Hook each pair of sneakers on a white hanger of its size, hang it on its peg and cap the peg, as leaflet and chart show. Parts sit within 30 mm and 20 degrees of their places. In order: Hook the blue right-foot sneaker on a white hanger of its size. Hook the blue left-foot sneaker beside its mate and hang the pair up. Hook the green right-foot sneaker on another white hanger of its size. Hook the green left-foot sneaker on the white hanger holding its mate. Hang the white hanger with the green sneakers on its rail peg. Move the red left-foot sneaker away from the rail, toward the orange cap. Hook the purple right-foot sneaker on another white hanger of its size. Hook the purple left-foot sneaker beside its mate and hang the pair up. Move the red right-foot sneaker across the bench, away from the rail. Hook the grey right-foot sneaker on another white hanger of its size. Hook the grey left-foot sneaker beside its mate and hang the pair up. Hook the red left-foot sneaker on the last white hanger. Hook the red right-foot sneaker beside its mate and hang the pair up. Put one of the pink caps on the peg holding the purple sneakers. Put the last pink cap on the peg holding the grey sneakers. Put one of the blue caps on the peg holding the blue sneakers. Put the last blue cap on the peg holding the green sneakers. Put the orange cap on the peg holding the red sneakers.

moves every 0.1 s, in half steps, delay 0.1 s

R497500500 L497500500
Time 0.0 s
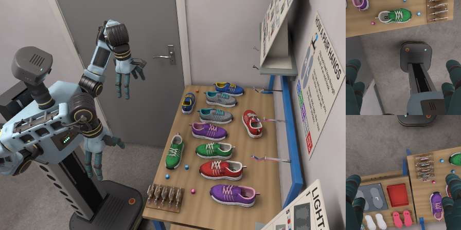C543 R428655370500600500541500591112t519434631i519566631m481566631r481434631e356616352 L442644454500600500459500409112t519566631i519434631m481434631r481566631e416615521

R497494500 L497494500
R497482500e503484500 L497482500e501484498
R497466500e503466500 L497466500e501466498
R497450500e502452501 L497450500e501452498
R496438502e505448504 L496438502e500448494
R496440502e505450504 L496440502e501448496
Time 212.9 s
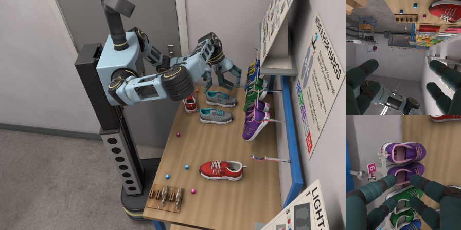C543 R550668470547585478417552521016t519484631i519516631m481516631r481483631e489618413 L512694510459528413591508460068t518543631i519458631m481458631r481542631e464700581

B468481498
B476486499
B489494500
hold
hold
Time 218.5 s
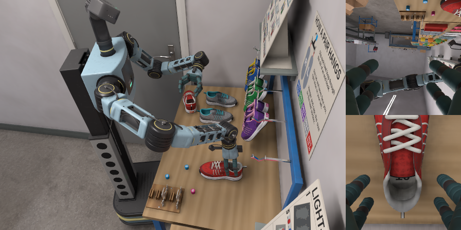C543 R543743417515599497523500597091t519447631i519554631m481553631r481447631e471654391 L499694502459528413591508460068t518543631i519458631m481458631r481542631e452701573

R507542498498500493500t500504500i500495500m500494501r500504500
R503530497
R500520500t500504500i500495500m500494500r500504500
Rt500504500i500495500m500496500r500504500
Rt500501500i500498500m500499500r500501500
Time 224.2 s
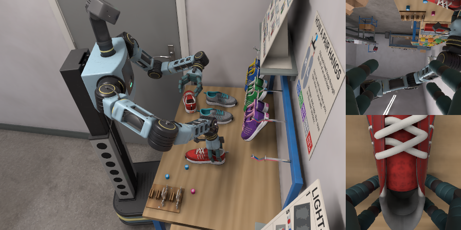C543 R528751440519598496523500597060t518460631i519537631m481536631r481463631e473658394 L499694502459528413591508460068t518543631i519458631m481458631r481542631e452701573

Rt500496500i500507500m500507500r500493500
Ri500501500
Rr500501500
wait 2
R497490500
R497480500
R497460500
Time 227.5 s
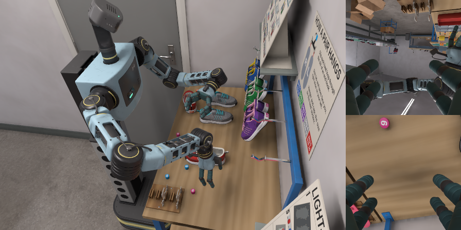C543 R517729396517598491547500588080t518452631i519548631m481548631r481453631e447648361 L505694463438528426578508438068t518543631i519458631m481458631r481542631e478701543

hold
hold
hold
hold
hold
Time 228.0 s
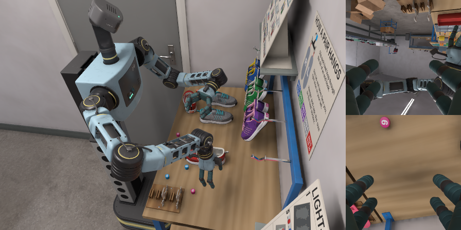C543 R517729395517598491547500588080t518452631i519548631m481548631r481453631e447648361 L505694462438528426578508438068t518543631i519458631m481458631r481542631e478701543

Rt501502500i500498500m500498500r500502500 L499500502i500499500m500499500
R493496499500498500500t501513500i500487500m500487500r500513500 L500502506503498503500t500509500i500490500m500490500r500510500
R488494498500496500500 L502504513508494506500
R481492497499490502500t500512500i500488500m500488500r500513500 L507510522515488516500r500508500
R474490496499486502500t500512500i500488500m500488500r500512500 L514514530522482524500t500503500i500496500
R470490495497480503500t500512500i500488500m500488500r500512500 L517516538531472534500
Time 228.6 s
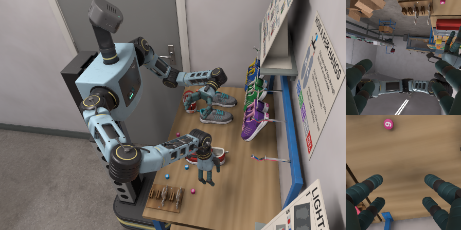C543 R515728395517598491544500590053t519466631i519535631m481535631r481466631e446647360 L506695464440529425580516442086t518551631i519449631m481449631r481551631e477701545

R470490495497474503500t500511500i500488500m500488500r500511500 L518518541538466542500
R469492497498470506500t500504499i500494499m500494499r500506499 L519516542541462548500
R470494498498470506500t500512496i500480494m500480494r500520494 L518516541541460551500
R473496498498470506500t500504500i500494499m500494499r500506499 L516514540540458552500
R476496498497470503500t500512497i500482494m500482494r500518494 L516514537537458552500
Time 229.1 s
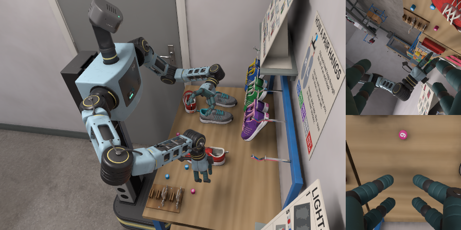C543 R508726394516599493524503597018t519482629i519516629m481516629r481484629e440646357 L511699473451533419579557476088t518552631i519448631m481448631r481552631e474700553

R477496499497470503500t500496502i500506503m500507503r500493503 L514512536536458554500
R477498499497470503500m500508503 L514510536534458555500
R479498500496472505500 L513510534533458557500
R479498500496472505500 L514512533533458557500
R479498500499472504500 L514512530533458557500
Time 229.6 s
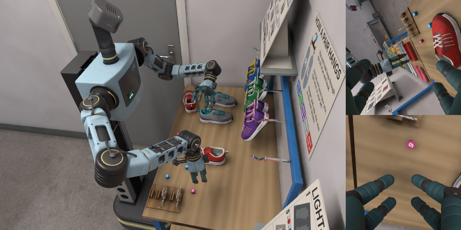C543 R503726394514599494501506600023t519480631i519519631m481520631r481481631e437646355 L515702481464538415547586519088t518552631i519448631m481448631r481552631e469699562

R480498499499472504500 L511510530530458557500
R480498499497472503500i500501500 L511510530530456557500
R480498499496472505500 L511510528530456557500
R480498499496472505500e493492496 L511510528529456559500
R480498499497474503500e494492498 L512510529529456559500
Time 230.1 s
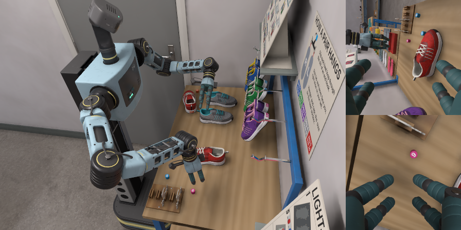C543 R499726393512599495479507597025t519480631i519521631m481521631r481479631e433646354 L518705487474546415495587548088t518552631i519448631m481448631r481552631e467697569

R482498500497474503500 L512510529530456557500
R480498499499474504500 L512510526529456556500
R481496497498474506500 L511510525529454556500
R481496497496474505500 L511512525529454556500
R480498499497474503500 L512512526530454554500
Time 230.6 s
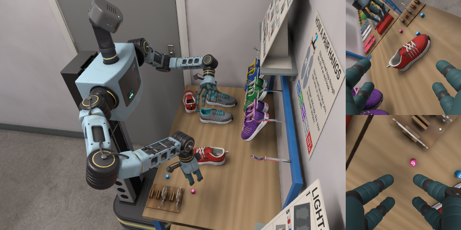C543 R495725393510599496459508591025t519480631i519521631m481521631r481479631e431644353 L522707494481555419442561554088t518552631i519448631m481448631r481552631e466693574

R480498499497472503500 L512512526531452553500
R481498497497474503500 L511512525533452551500
R481496497496474505500 L511512525533450551500
R480496496496474505500 L512510523534450550500
R480498496498474506500 L512512523535448548500
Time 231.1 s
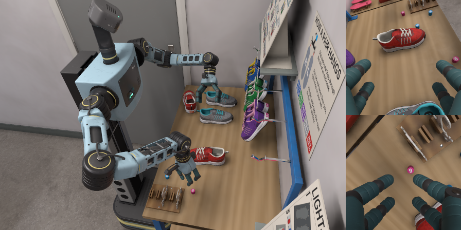C543 R491725392508600495441509580025t519480631i519521631m481521631r481479631e428644353 L525711499485567428408517535088t518552631i519448631m481448631r481552631e468689578

R480498496498476506500 L510512522535446545500
R480498496498476506500 L510514522536446544500
R480498496496474505500 L510514522536444541500
R481498494496474505500 L509516523539444538500
R481498494496474505500 L509516521538442535500
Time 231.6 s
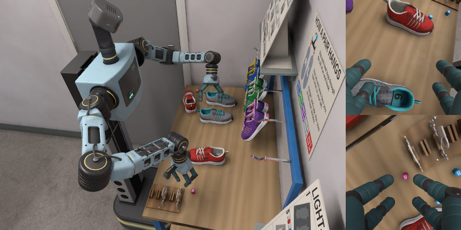C543 R487725391505600495425508566025t519480631i519521631m481521631r481479631e426644352 L528714505486581442403478493088t518552631i519448631m481448631r481552631e473685578

R480498493498476506500 L509516521541440532500
R478498495498476506500 L509516521541438529500
R480498493498476506500 L509518521542438525500
R480500493498476506500 L507520519541438519500
R480502493498474506500 L507522519541436517500
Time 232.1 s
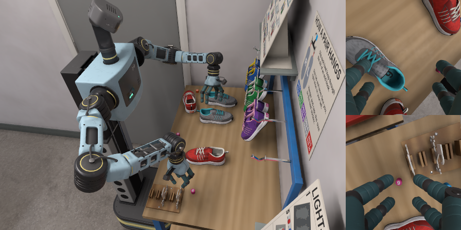C543 R483724390502600493414505550025t519480631i519521631m481521631r481479631e423644351 L530719510488592464425467442088t518552631i519448631m481448631r481552631e477683576

R481504494498474506500 L506524518542436512500
R481506494499476504500 L505526515540436508500
R484508494499478504500 L501526514537442503500
R485508496499480504500 L499524510531448500500
R487510497499484504500 L495522509525458498500
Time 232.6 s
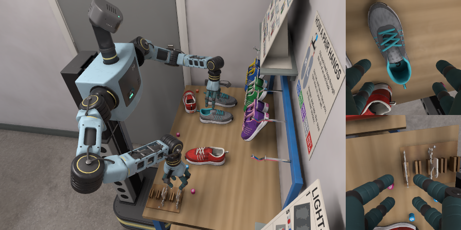C543 R479726388500600492406502533025t519480631i519521631m481521631r481479631e420645351 L532725514492599489465487407088t518552631i519448631m481448631r481552631e481684572

R491512498499488504500 L495520506521466497500
R493510499499492502500 L495516503515478497500
R497508500499494502500 L496510502510486498500
Re508494499 L496504502504492498500
hold
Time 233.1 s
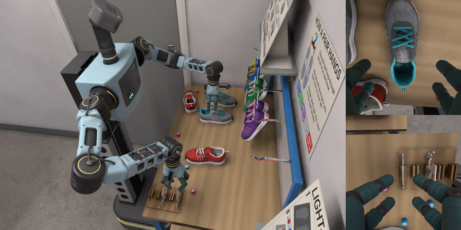C543 R477728388498600491403500525025t519480631i519521631m481521631r481479631e420645351 L532729515495600500485500401088t518552631i519448631m481448631r481552631e481686569

L497500500
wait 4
R497500500
hold
hold
R498504499t500502500i500495499m500496499r500504499 L496506502
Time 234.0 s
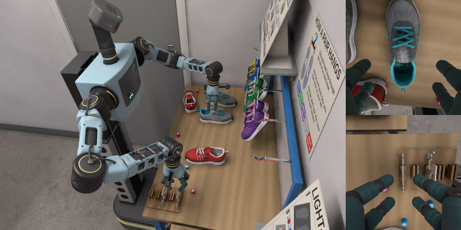C543 R477728388498600491403500525025t519480631i519521631m481521631r481479631e421645351 L531729515495600501486500401088t518552631i519448631m481448631r481552631e481687569

R498510499t500511497i500482494m500482494r500517494 L493514502
R498520499t500502500i500495499m500495499r500505499 L485528503502500504500
R496528499t500512496i500482493m500482493r500518493 L477540502501500508500
R496534499t500497501i500504502m500504502r500495502 L471554504501500514500
R497540497t500505499i500493498m500493498r500507498 L469562505501500517500
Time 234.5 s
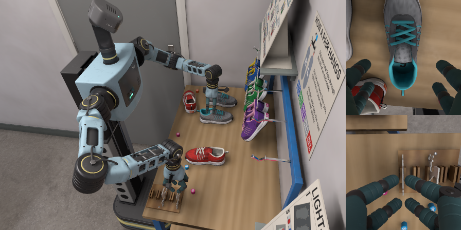C543 R477732387498600491403500525001t519489629i519507627m481507627r481493627e422645351 L529735515491600501486500401088t518552631i519448631m481448631r481552631e480688569

R498542499t500495503i500510504m500509504r500491504 L472564505503500515500
R498542499 L478562505502500513500
R497536500 L485554503
R497530500m500504501 L489542501500500503500t500494500i500505500m500506500r500496500
R497520500 L493530502
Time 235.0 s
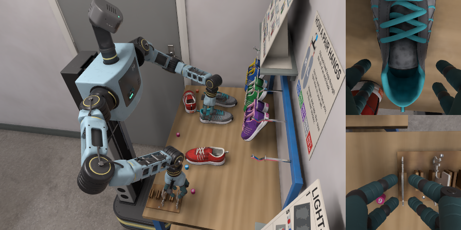C543 R477742387498600491403500525014t519485631i519515631m481515631r481485631e425648352 L524748516481598503487500401088t518552631i519448631m481449631r481552631e478691567

R497514500 L493518502t500494500i500505500r500496500
L496510502t500496500i500505500m500504500r500496500
Lt500499500i500501500m500501500r500499500
Lt500493500i500509500m500510500r500491500
Lt500499500i500502500m500501500r500497500
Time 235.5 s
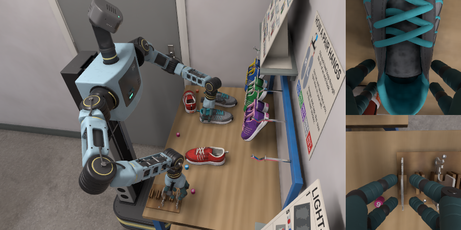C543 R477744387498600491403500525015t519484631i519516631m481516631r481484631e426649352 L523752516481598503486500401074t518545631i519454631m481455631r481547631e477692566

hold
Rt500506500i500495500m500495500r500505500 Lt500494500i500505500m500506500r500495500
Lt500487500i500512500m500512500r500488500
Rt500506500i500495500m500495500r500505500 Lm500512500
Rt500506500i500495500m500495500r500505500 Lt500501500i500507500r500488500
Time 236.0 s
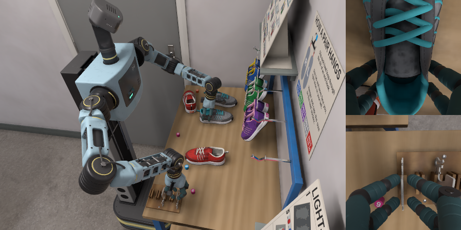C543 R477744387498600491403500525006t519489631i519512631m481512631r481488631e426649352 L523752516481598503486500401058t518536631i519462631m481464631r481537631e477692566

Rt500506500i500495500m500495500r500505500 Lt500499500i500501500m500501500r500496500
Ri500495500m500495500r500505500 Lt500488498i500518497m500517497r500484497
Rt500503499i500498499m500498499r500502499 Lt500476494i500534490m500533490r500468490
Rt500512493i500483491m500483491r500515492 Lt500469490i500545482m500544481r500458481
Rt500522486i500470480m500470480r500529481 Lm500542482r500460482
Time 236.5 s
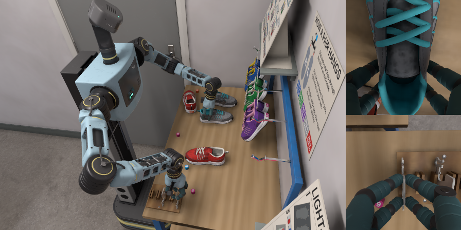C543 R477744387498600491403500525000t519493632i519509632m481509632r481493631e426649352 L523752516481598503486500401049t518532630i519467631m481468631r481530631e477692566

Rt500527481i500462471m500462471r500536472 Lt500474492i500540483
Rr500534473 Lt500477493i500536484m500536484r500466484
Rt499525483i500463471 Li500533485
Rr500533474
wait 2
L500498500e513484509
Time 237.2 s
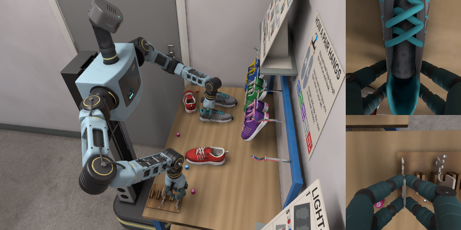C543 R477744386498600491403500525000t518495630i519508631m481507631r481495630e426649352 L523752516481598503486500401032t518525629i519476630m481476629r481523629e477692566

Le530460520
Le540442526
Le543434526
Le544432522
Le542432515
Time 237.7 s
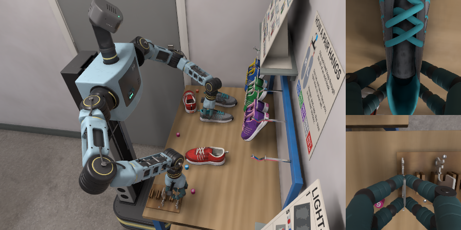C543 R477744386498600491403500525000t518495630i519508631m481507631r481495630e426649352 L523752516481598503486501401032t518525629i519476630m481477629r481523629e483684570

Le540434508
Le539432504
Le537438497
Le535438493
Le534438487
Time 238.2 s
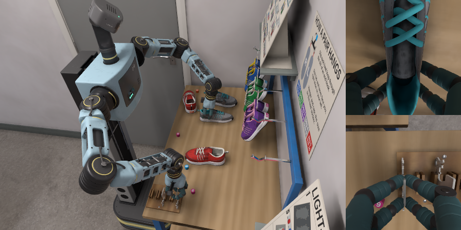C543 R477744387498600491403500525000t518495630i519508631m481507631r481495630e426649352 L523752516481598503486500401032t518525629i519476630m481477629r481523629e492669572

Le535438480
Le534436476
Le530440473
hold
hold
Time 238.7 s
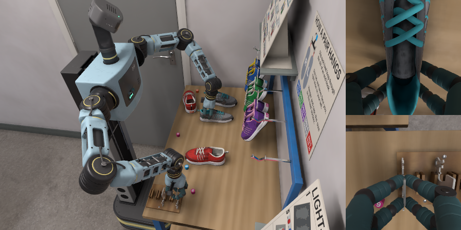C543 R477744386498600491403500525000t518495630i519508631m481507631r481495630e426649352 L523752516481598502486500401032t518525629i519476630m481477629r481523629e499655568

Lm500531486r500469486
hold
hold
R499488502t500525483i500463470m500463470r500533475 L497494500
R499474502 L497488500
R499450502 L497480500
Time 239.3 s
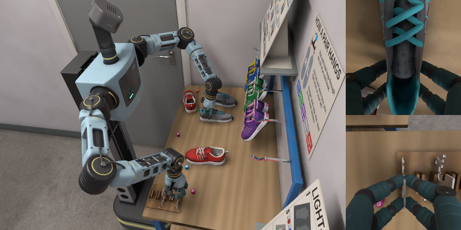C543 R477743387498600491403500525000t519495630i519508631m481507631r481495630e426649352 L523752516481598503486500401032t518525629i519476630m481476629r481522629e500653567

R496428502 L494470500497498500500
R497404503500504500500 L488454490490496505500e494482513
R498388509500512500500 L480438478484492510500e489476522
R503388518501524498500 L473422451474488515500
R507398529504538498500e500476500 L470412427466484518500e493488515
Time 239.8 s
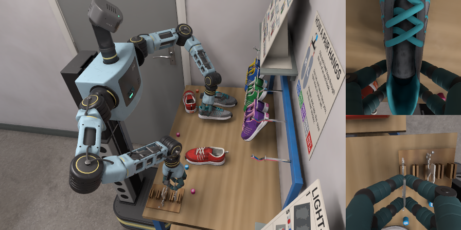C543 R477724387498600492404501529000t519495630i519507631m481507630r481495630e419645351 L521742513478597496490493401032t518525629i519476630m481476629r481522629e498650570

R510408540504548498500 L471406407459482520500e494488510
R511414546504552498500 L475408397455482519500
R513420550504556498500 L478410393453484515500
R511422552506560500500 L483412391451486511500
R512426554506562500500t500524484 L484412389451490508500
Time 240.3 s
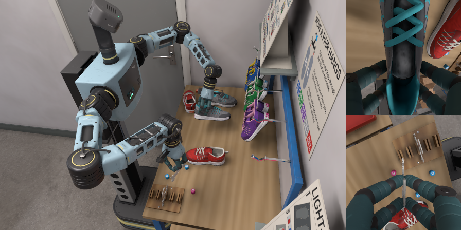C543 R480704397498600495422502563000t519495630i519507631m481507630r481495630e421639351 L515722491468587463505462408032t518524629i519476630m481476629r481522629e496647573

R509430557506564500500 L484414389448492506500
R508434559506566500500 L487414389446494502500
R506436560506566500500 L488416393445496500500
R504440561507566501500e540464518 L491416396444500497500e514522478
R502444562506566502500e538462520 L493418400444502497500
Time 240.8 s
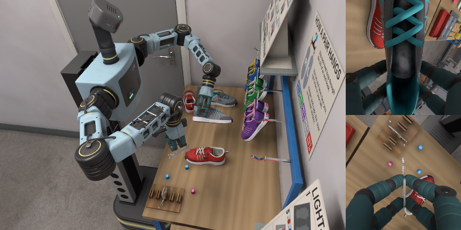C543 R482689409498600500462500593000t519495630i519507631m481507630r481495630e430633354 L512703465467565431510430429032t518524629i519476630m481476629r481522629e498650571

R499448562506566502500e537464521 L492422404444506495500
R498452564506566502500e537466524 L492424407444508495500
R497454566506566502500e536466525 L491426411444510495500i499531485m499532485r499470486
R494458569505566504500e538464530 L492430417444510495500e506574447
R494462571506566505500e540462534 L488436424447510494500e500584442
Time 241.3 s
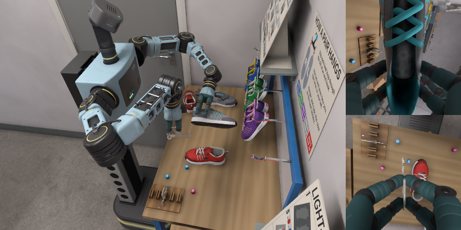C543 R482678423498600504512496599000t519495630i519507631m481507630r481495630e438625359 L510685444463534413504407463032t518524629i519476630m481477629r481522629e501658563

R495466574506562505500 L484444432450510497500e491590437
R495470574505556504500r499532476 L480456446457510498500e484584442
R493474573505548504500 L475468458463508500500e480574449
R496480567505540504500 L471482473474506499500e482554466
R498484561503530503500 L469492484483502499500
